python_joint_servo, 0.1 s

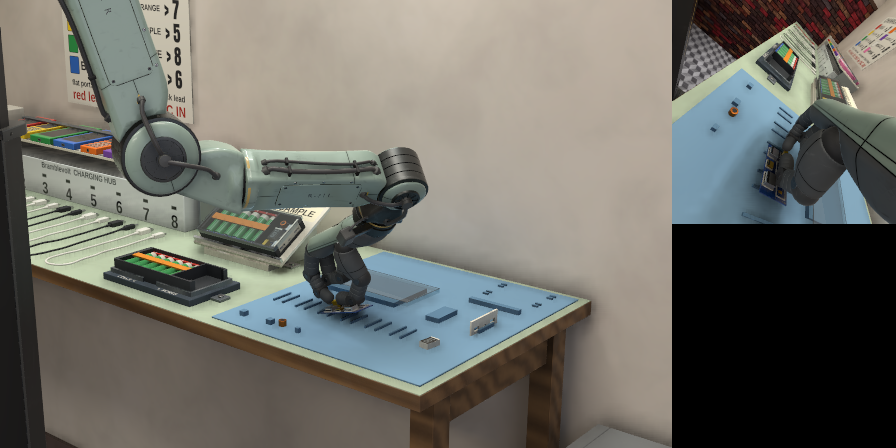R joints -35 9 77 39 -96 -115, 326 328 9, 3 13 -99, -85 52 4, 0, tips 21 46 125, 24 73 132, 8 54 76, -13 51 68. Torso joints 800. Camera 739 -1201 596, -25 93 -28, 96 26 0
arm.servo_j([-0.616, 0.154, 1.338, 0.676, -1.670, -2.012])
arm.gripper.move(0.000)
arm.move_thumb(0.021, 0.046, 0.125)
arm.move_index(0.024, 0.073, 0.132)
arm.move_middle(0.008, 0.054, 0.076)
arm.move_ring(-0.013, 0.051, 0.068)
torso.move(0.800)

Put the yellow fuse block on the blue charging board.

arm.servo_j([-0.621, 0.153, 1.334, 0.673, -1.663, -2.005])
arm.move_thumb(0.025, 0.062, 0.118)
arm.move_index(0.029, 0.049, 0.118)
arm.move_ring(-0.014, 0.051, 0.069)
torso.move(0.799)
